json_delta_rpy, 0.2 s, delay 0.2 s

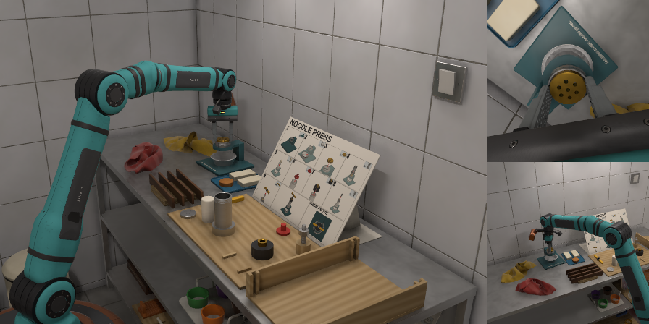R 744 456 120, 0 0 -100, -95 32 0, 49. Camera 171 -1348 767, 32 87 -37, 94 -34 0

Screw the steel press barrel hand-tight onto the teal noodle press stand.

{"arm": {"grip": 0.56}}
